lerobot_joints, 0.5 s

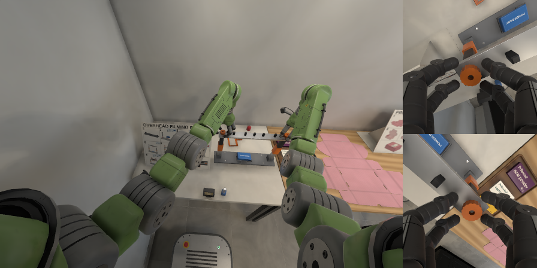R joints 22 49 6 60 116 152 136, 620 -418 1075, 0 0 -100, 74 -67 0, 30, tips 18 -23 147, 18 24 146, -18 23 146, -18 -23 146. L joints -27 48 31 23 135 126 -137, 622 -79 1072, 0 0 -100, -49 -87 0, 30, tips 18 23 147, 18 -23 147, -18 -23 146, -18 23 147. Torso joints 824. Base. Camera 113 2 1666, 63 4 -77, 7 -100 0
{"right_j1.pos": 22.2, "right_j2.pos": 48.9, "right_j3.pos": 6.2, "right_j4.pos": 59.8, "right_j5.pos": 116.3, "right_j6.pos": 152.1, "right_j7.pos": 136.3, "right_grip.pos": 24, "right_thumb_x.pos": 18.4, "right_thumb_y.pos": -22.8, "right_thumb_z.pos": 146.5, "right_index_x.pos": 18.4, "right_index_y.pos": 23.5, "right_index_z.pos": 146.5, "right_middle_x.pos": -18.4, "right_middle_y.pos": 23.3, "right_middle_z.pos": 146.3, "right_ring_x.pos": -18.4, "right_ring_y.pos": -23.0, "right_ring_z.pos": 146.3, "left_j1.pos": -27.0, "left_j2.pos": 47.7, "left_j3.pos": 31.1, "left_j4.pos": 22.7, "left_j5.pos": 135.5, "left_j6.pos": 126.3, "left_j7.pos": -137.1, "left_grip.pos": 24, "left_thumb_x.pos": 18.4, "left_thumb_y.pos": 22.9, "left_thumb_z.pos": 146.7, "left_index_x.pos": 18.4, "left_index_y.pos": -23.1, "left_index_z.pos": 146.5, "left_middle_x.pos": -18.4, "left_middle_y.pos": -22.7, "left_middle_z.pos": 146.4, "left_ring_x.pos": -18.4, "left_ring_y.pos": 23.4, "left_ring_z.pos": 146.7, "t1.pos": 824.4, "forward.pos": 0.0, "left.pos": 0.0, "turn_left.pos": 0.0}

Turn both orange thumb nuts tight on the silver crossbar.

{"right_j1.pos": 22.2, "right_j2.pos": 45.1, "right_j3.pos": 15.1, "right_j4.pos": 53.5, "right_j5.pos": 119.1, "right_j6.pos": 148.6, "right_j7.pos": 76.7, "right_grip.pos": 23, "right_thumb_x.pos": 18.4, "right_thumb_y.pos": -22.6, "right_thumb_z.pos": 146.5, "right_index_x.pos": 18.4, "right_index_y.pos": 22.9, "right_index_z.pos": 146.5, "right_middle_x.pos": -18.4, "right_middle_y.pos": 23.2, "right_middle_z.pos": 146.4, "right_ring_x.pos": -18.4, "right_ring_y.pos": -23.0, "right_ring_z.pos": 146.2, "left_j1.pos": -27.1, "left_j2.pos": 49.4, "left_j3.pos": 22.8, "left_j4.pos": 32.5, "left_j5.pos": 131.8, "left_j6.pos": 131.8, "left_j7.pos": -78.2, "left_grip.pos": 23, "left_thumb_x.pos": 18.4, "left_thumb_y.pos": 22.7, "left_thumb_z.pos": 146.7, "left_index_x.pos": 18.4, "left_index_y.pos": -22.8, "left_index_z.pos": 146.4, "left_middle_x.pos": -18.4, "left_middle_y.pos": -22.6, "left_middle_z.pos": 146.4, "left_ring_x.pos": -18.4, "left_ring_y.pos": 23.1, "left_ring_z.pos": 146.6, "t1.pos": 824.4, "forward.pos": -0.1, "left.pos": 0.0, "turn_left.pos": 0.0}
